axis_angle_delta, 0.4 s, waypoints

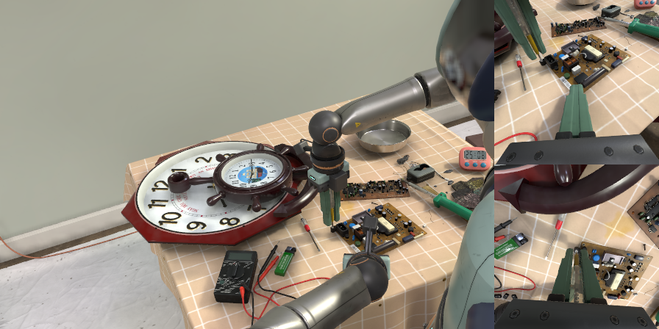R 393 -365 564, 0 0 -100, -53 -85 0, 12. L 299 -301 537, 21 -80 -56, -97 -25 0, 0. Camera 115 408 1247, 44 -72 -53, -89 -44 -14

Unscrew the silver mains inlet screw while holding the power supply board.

right position: -0.1 0.1 -0.3; rotation: 0.01 0.00 1.00 56.7; gripper: 0.0
left position: 0.1 0.1 -0.7; rotation: 0.93 0.34 0.16 1.0
